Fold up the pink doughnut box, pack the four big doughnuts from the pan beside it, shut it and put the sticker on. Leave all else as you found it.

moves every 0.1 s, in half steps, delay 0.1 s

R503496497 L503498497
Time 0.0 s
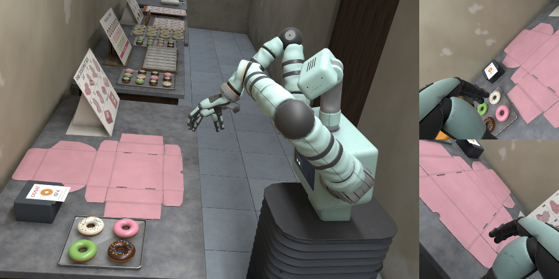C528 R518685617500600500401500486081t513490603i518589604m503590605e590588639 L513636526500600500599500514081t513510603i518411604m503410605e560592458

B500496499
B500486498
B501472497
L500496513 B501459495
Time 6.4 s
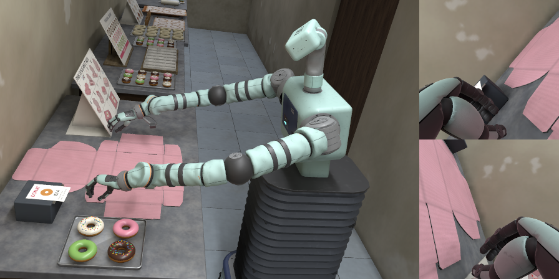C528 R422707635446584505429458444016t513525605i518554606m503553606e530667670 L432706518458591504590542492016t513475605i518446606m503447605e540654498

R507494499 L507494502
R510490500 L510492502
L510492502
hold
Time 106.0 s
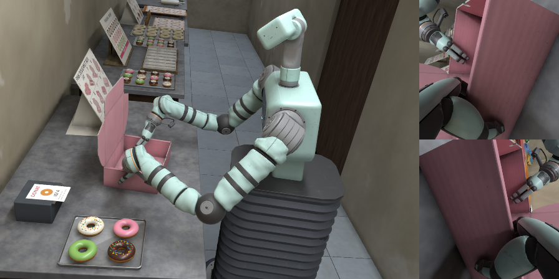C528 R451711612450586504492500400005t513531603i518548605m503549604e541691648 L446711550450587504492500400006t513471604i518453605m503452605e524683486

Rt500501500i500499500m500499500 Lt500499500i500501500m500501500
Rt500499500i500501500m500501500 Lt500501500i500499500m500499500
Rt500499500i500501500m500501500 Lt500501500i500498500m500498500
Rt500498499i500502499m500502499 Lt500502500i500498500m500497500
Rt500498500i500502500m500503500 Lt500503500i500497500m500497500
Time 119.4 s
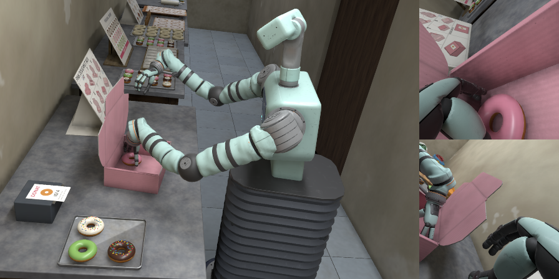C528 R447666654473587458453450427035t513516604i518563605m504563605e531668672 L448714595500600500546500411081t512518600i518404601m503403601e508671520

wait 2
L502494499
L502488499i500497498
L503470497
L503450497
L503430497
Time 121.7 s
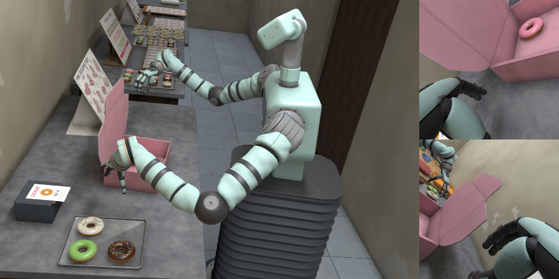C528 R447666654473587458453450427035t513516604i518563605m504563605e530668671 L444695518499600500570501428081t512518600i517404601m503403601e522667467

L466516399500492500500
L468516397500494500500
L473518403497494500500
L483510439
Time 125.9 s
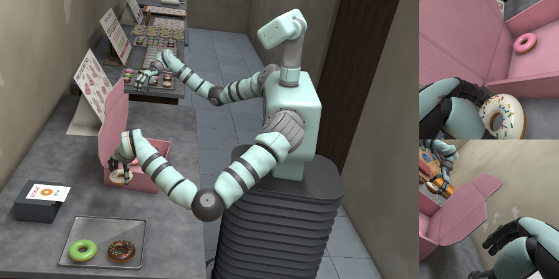C528 R447666654473587458453450427035t513516604i518563605m504563605e530668671 L450692533502600502565500424063t512502605i518426605m503426606e519667471

L539484602501512502500e473512553
L539488602501510502500
L538492603501512502500
L536496605498512501500
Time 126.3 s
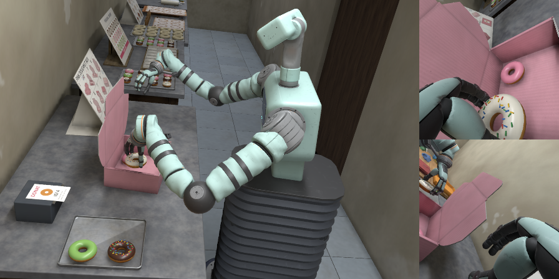C528 R447666654473587458453450427035t513516604i518563605m504563605e530668671 L458689556501600502559501419063t513502605i517427606m503426606e513669481

L536500605498512501500
L538504603498512501500e484510578
L535508603498512501500t499491501
L532510596500512503500
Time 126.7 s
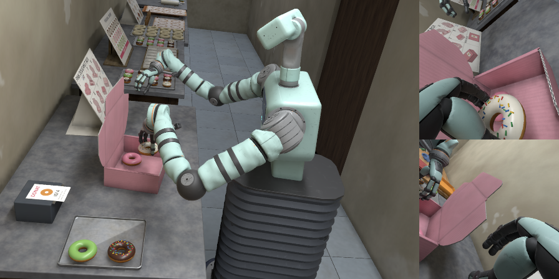C528 R447666654473587458453450427035t513516604i518563605m504563605e530668671 L466690579501600500551500414062t513502605i517427606m503426606e508670497

L521506558
hold
hold
L501496494
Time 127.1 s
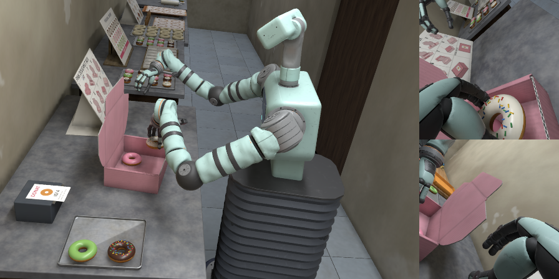C528 R447666655473587458453450427035t513516604i518563605m504563605e530668671 L470692593500600499546500411062t512501605i517427606m503427606e507671508

hold
hold
L503528500
L504560502
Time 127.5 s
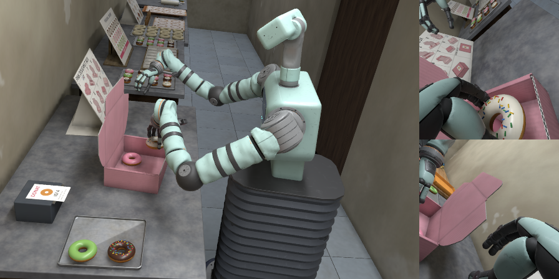C528 R447666654473587458453450427035t513516604i518563605m504563605e531668671 L470692593500600500546500411062t512501605i517427606m503427606e507671507

L503572500
L502570499
L503558497
L503542497
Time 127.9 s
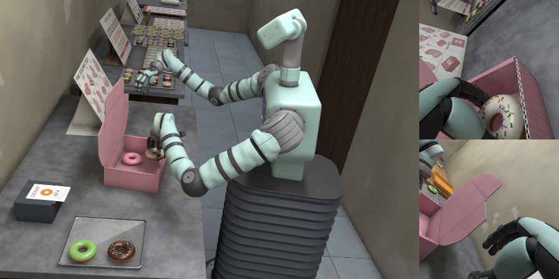C528 R447666654473587458453450427035t513516604i518563605m504563605e531668671 L470707593500600500546500411062t512501605i517427606m503427606e512677508

L503526497
L502512499
hold
hold
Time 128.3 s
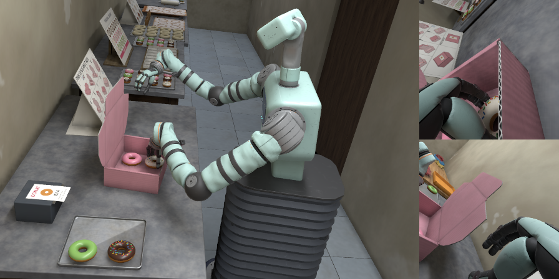C528 R447666654473587458453450427035t513516604i518563605m504563605e530668671 L470714593500600500546500411062t512501605i517427606m503427606e514680508

hold
Lt501496501i500504500
Lt499500500i500501500m500501500
Lt500501500i500499500m500499500
Lt500501500i500498500m500497500
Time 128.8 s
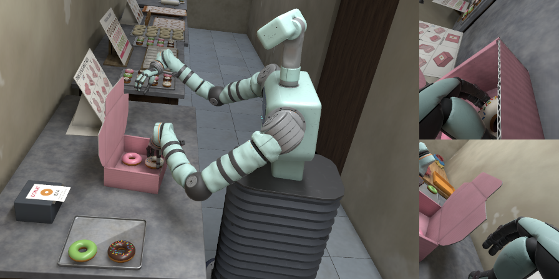C528 R447666654473587458453450427035t513516604i518563605m504563605e530668671 L470714593500600500547500411063t512503605i517427606m503427606e514680508

Lt500502500i500497500m500496500
Lt500502500i500497500m500496500
Lt500508497i500487499m500488500
Lt501514494i500483496m500483497
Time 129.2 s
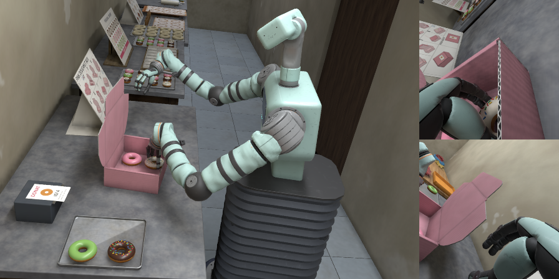C528 R447666654473587458453450427035t513516604i518563605m504563605e530668671 L470714593500600500547500411070t512506605i517423606m503422606e514680508

Lt501515492i500483494m500483495
Lt499510495m500489496
Lt500504498
Lt500499501m500498499
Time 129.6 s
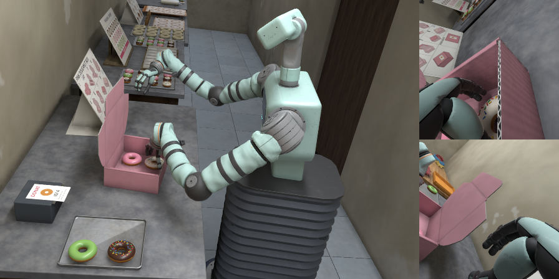C528 R447666654473587458453450427035t513516604i518563605m504563605e530668671 L470714593500600500547500411081t512521598i517405600m503404602e514680508

hold
Lt500498500
Lt500499500
L503492497
L503478497
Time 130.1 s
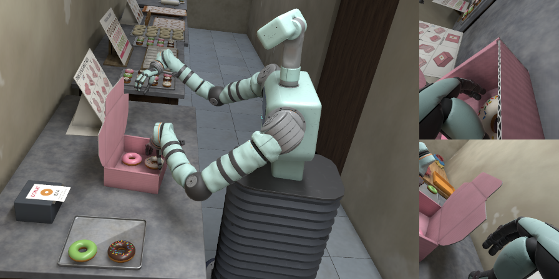C528 R447666654473587458453450427035t513516604i518563605m504563605e530668671 L470714593500600500547500411081t513518599i517404600m503403601e514680508

L502458499
L500438497
L500420497
L501424473499498498500
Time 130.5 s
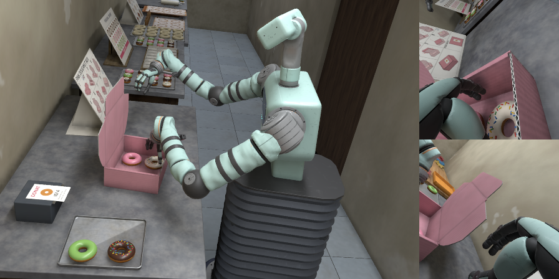C528 R447666654473587458453450427035t513516604i518563605m504563605e530668671 L470706593499600500547500411081t513518599i517404600m503403601e512677507

L499448429500494497500e497488448
L495470396500492497500e512498423
L494480386500492497500e519496412
L496484384500490497500e526494412
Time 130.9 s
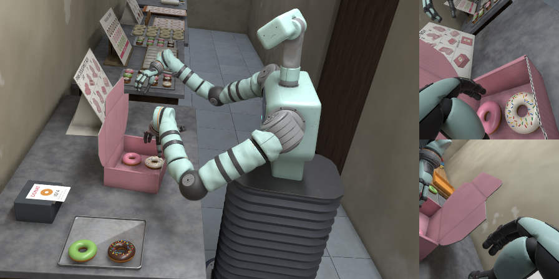C528 R447666655473587458453450427035t513516604i518563605m504563605e530668671 L470694580500600500550500413081t513518599i517404600m503403601e510673497

L497490386502490499500
L497496386502492499500
L496500384502492499500
L497502386502492499500e553492426
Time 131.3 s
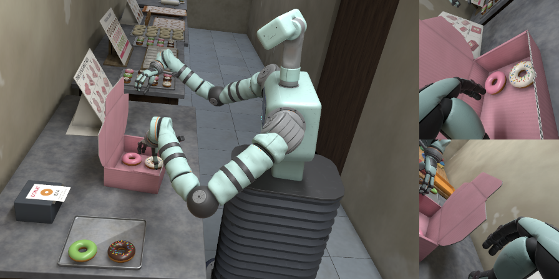C528 R447666654473587458453450427035t513516604i518563605m504563605e530668672 L469692555501600502556501417081t513518599i517404600m503403601e518672477

L499504385502492499500e558492435
L499508385500490500500e559490439
L497510386501490502500e558488445
L497512389501492502500e556488452
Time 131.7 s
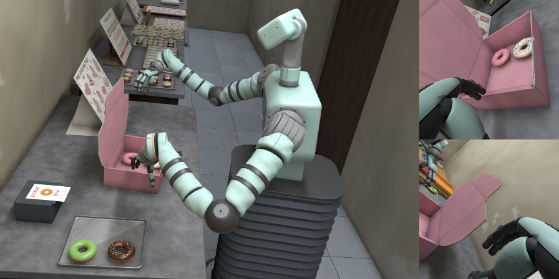C528 R447666654473587458454450427035t513516604i518563605m504563605e530668671 L468693530501600504561502421081t513518599i517404600m503403601e531670461

L497514389498492501500e552488460
L497514389498490501500e549488468
L497514389498490501500e543488473
L495512390497490500500e533488481
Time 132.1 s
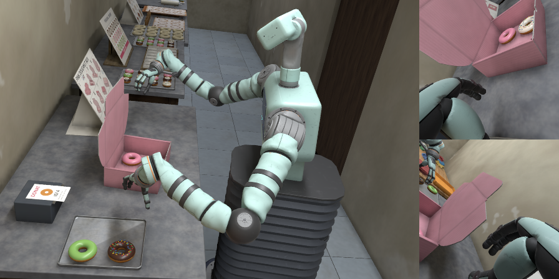C528 R447666654473587458453450427035t513516604i518563605m504563605e530668672 L466697505500600505566504425081t513518599i517404600m503403601e544667451

L493512390496490498500
L490510390494488499500
L488508391493488501500
L490504418494490499500
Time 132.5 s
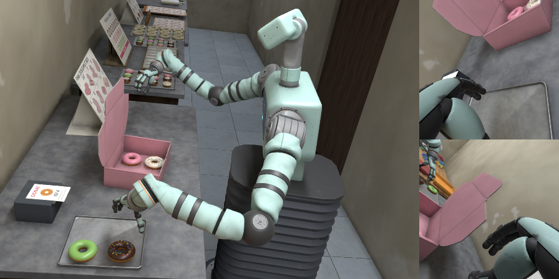C528 R447666654473587458453450427035t513516604i518563605m504563605e530668671 L464700480500600503572502431081t513518599i517404600m503403601e551664447

L498500463
hold
L501496502497500500500
hold
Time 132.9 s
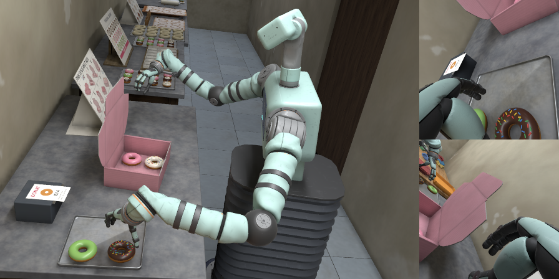C528 R447666654473587458453450427035t513516604i518563605m504563605e530668671 L463701469500600501575501434081t513518599i517404600m503403601e551662446

L501498502
hold
hold
L501498504
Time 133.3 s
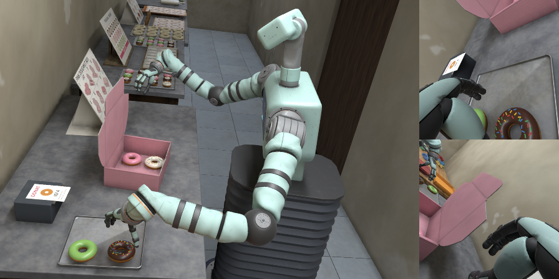C528 R447666654473587458453450427035t513516604i518563605m504563605e530668671 L463701469500600500575500434081t513518599i517404600m503403601e551662446

hold
hold
hold
L502528496t500495503i500504503m500505503
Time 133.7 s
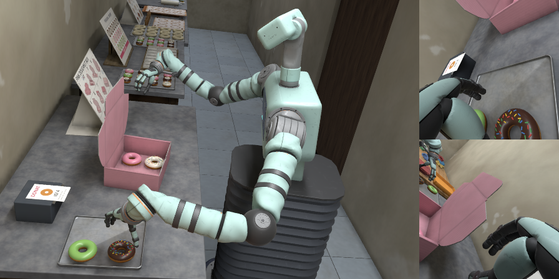C528 R447666654473587458453450427035t513516604i518563605m504563605e530668671 L463701470500600500575500434081t513518599i517404600m503403601e551662446

L501556492t500490505i500510505m500511504
L499556493t500489505i500512505m500512504
L502542496t500489503i500513503m500511502
L503524500t500489501m500510500
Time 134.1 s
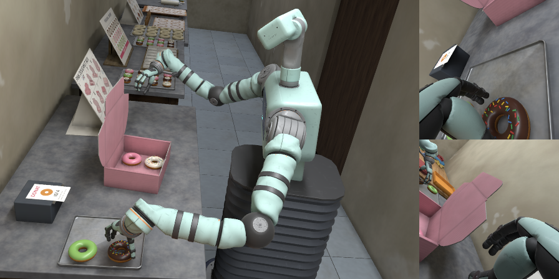C528 R447666654473587458453450427035t513516604i518563605m504563605e530668671 L462712468500600500575500434081t512509604i517414605m503414605e551667449

L503512500i500509500m500512500
Lt500504499i500501500m500499500
Lt501502500i500504501m500499500
Lt501496502i500505502m500500501
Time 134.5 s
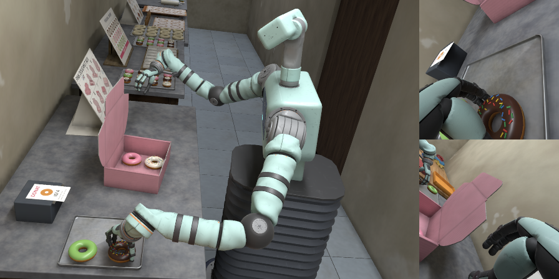C528 R447666654473587458453450427035t513516604i518563605m504563605e530668671 L462714468500600500575500434075t512506604i517419605m503419605e551669450

Lt500493502i500507501m500503500
hold
Lt500489503i500511500m500506500
Li500510500
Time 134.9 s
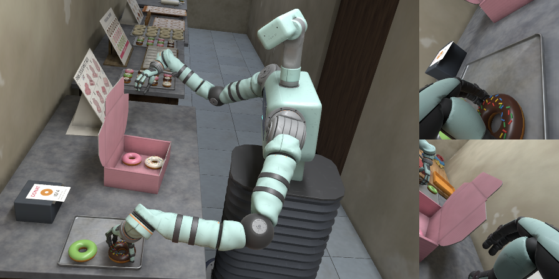C528 R447666654473587458453450427035t513516604i518563605m504563605e530668671 L463715468500600500575500434073t513506604i517421606m503421605e551669450

hold
hold
hold
L503490500
L503480500e497500500
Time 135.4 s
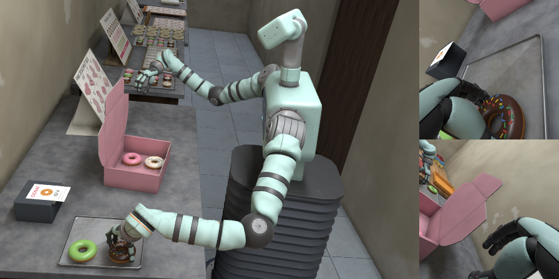C528 R447666654473587458453450427035t513516604i518563605m504563605e530668671 L463714468500600500575500434069t512505605i518424605m503423606e551669450

L501466502
L499456508t500491501i500507500m500503499
L494462543500506503500
L489474581500510503500
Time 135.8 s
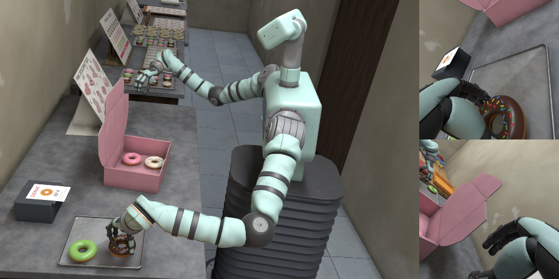C528 R447666654473587458453450427035t513516604i518563605m504563605e530668671 L462707470500600500574500433065t513503605i518425605m503425605e551667448

L488478600500512500500t500490501i500507500m500503500
L490474601500512500500
L491470600500510500500
L493468599502510499500e453508528
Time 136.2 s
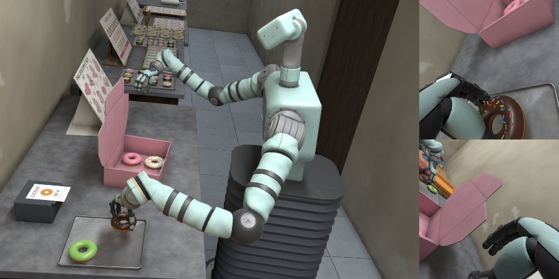C528 R447666654473587458453450427035t513516604i518563605m504563605e530668671 L459703491499600499568500427064t512502605i518426605m503425605e544667451

L494468598502510499500i499508500m500503500e450508533
L494468598500510497500e445502537
L493468599500510497500
L491470600500512497500
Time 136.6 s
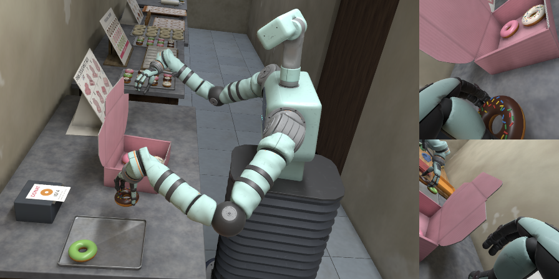C528 R447666654473587458453450427035t513516604i518563605m504563605e530668671 L458696513501600499563498422063t512502605i517427605m503426605e533668458

L490470598502510499500
L489472597500510500500
L486478597500510500500
L482484598502510499500
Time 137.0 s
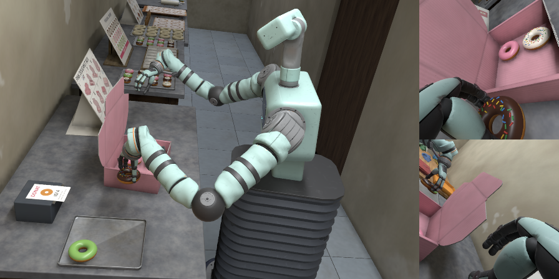C528 R447666654473587458453450427035t513516604i518563605m504563605e530668671 L455691535502600498556497417062t512502605i517427605m503427605e520666468

L479488597503510500500e452504580
L476496597503510503500
L470504597504510505500
L470510587502510506500
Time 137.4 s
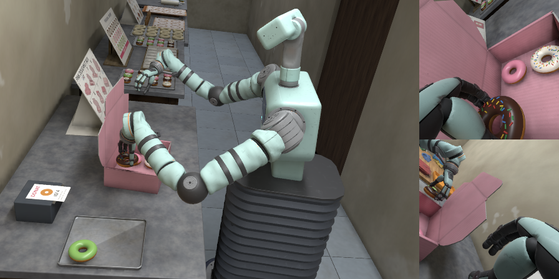C528 R447666654473587458453450427035t513516604i518563605m504563605e531668671 L449690558502600499549498413062t512501605i517427605m503427605e509666485

L482506551502506506500
L496500514503502503500
hold
hold
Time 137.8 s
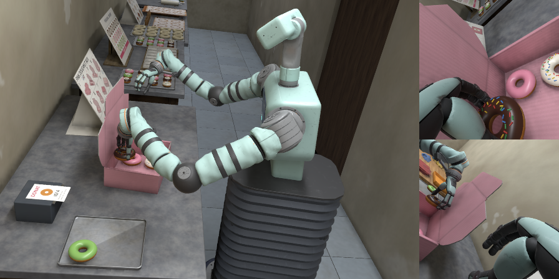C528 R447666655473587458453450427035t513516604i518563605m504563605e531668671 L446692567500600500546499411062t512501605i517428605m503427605e505665496

hold
hold
L500498497
L502496496
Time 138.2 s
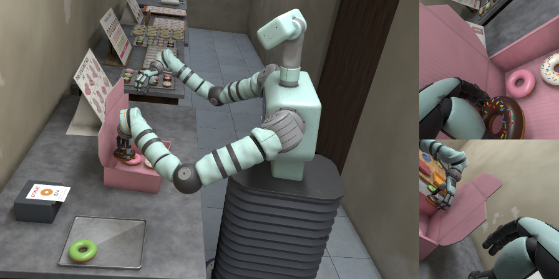C528 R447666654473587458453450427035t513516604i518563605m504563605e531668672 L445692567500600500546500411061t512501605i517428605m503427605e505665496

hold
L502496496
hold
hold
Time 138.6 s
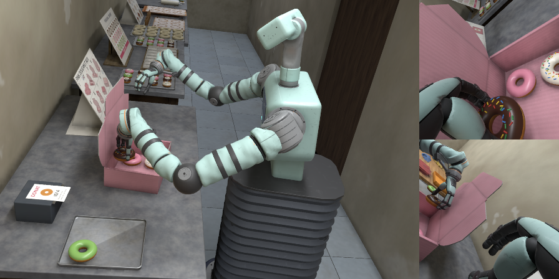C528 R447666654473587458453450427035t513516604i518563605m504563605e531668672 L445692567500600500546500411061t512501605i517428605m503427605e505665496

L504528502
L504558505
L503568503
L503570500
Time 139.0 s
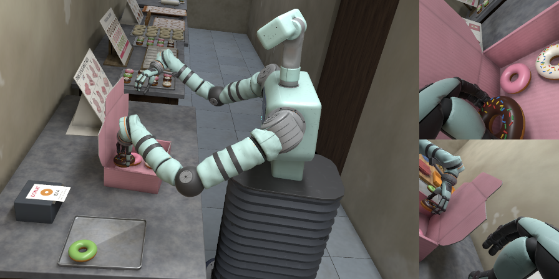C528 R447666654473587458453450427035t513516604i518563605m504563605e531668672 L445700567500600500546500411061t512501605i517428605m503427605e507668497

L503558497
L503540497
L503524497
L502514499
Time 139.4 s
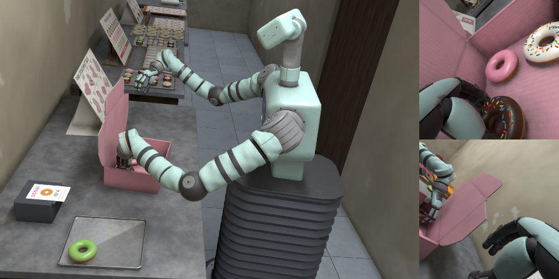C528 R447666654473587458453450427035t513516604i518563605m504563605e531668672 L446713567500600500546500411061t512501605i517428605m503427605e510673499

hold
hold
hold
Lt501493500i500505500
